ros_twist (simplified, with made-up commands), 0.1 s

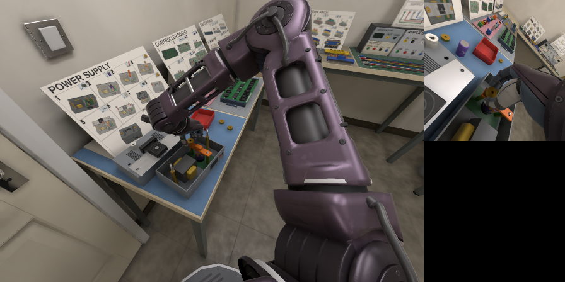R 495 -176 86, 0 0 -100, 51 -86 0, 25, tips 13 20 105, 20 59 106, 5 58 105, -8 34 55, -18 33 50. Base. Head -31 46. Camera 121 -41 483, 60 -36 -72, -51 -86 0

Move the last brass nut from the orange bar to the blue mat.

twist: {linear: {x: -0.001, y: -0.006, z: -0.001}, angular: {x: 0.00, y: 0.00, z: 0.00}}
gripper: {position: 0.025}
thumb: {thumb_x: 0.000, thumb_y: 0.000, thumb_z: 0.000}
index: {index_x: 0.000, index_y: 0.000, index_z: 0.000}
middle: {middle_x: 0.000, middle_y: 0.000, middle_z: 0.000}
ring: {ring_x: 0.000, ring_y: 0.000, ring_z: 0.000}
little: {little_x: 0.000, little_y: 0.000, little_z: 0.000}
cmd_vel: {linear: {x: 0.000, y: 0.000}, angular: {z: 0.00}}
head: {pan: 0.00, tilt: 0.00}
